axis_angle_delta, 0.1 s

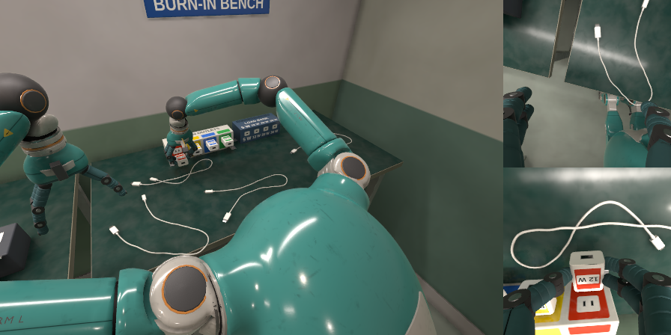R 638 -26 63, 26 -1 -97, 20 98 4, 33, tips 0 -25 145, 12 26 146, -12 25 146. L 391 301 224, -1 0 -100, 0 -100 0, 126, tips 0 75 145, 12 -74 147, -12 -74 147. Base. Camera -93 260 600, 59 -52 -62, -65 -76 2

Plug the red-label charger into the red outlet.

right position: 0.3 -0.2 0.1; rotation: 0.87 -0.49 -0.05 0.4; gripper: 1.8; thumb: 0.0 2.3 -0.9; index: 0.0 -1.9 -0.6; middle: 0.0 -1.9 -0.6
left position: 0.0 0.0 0.0
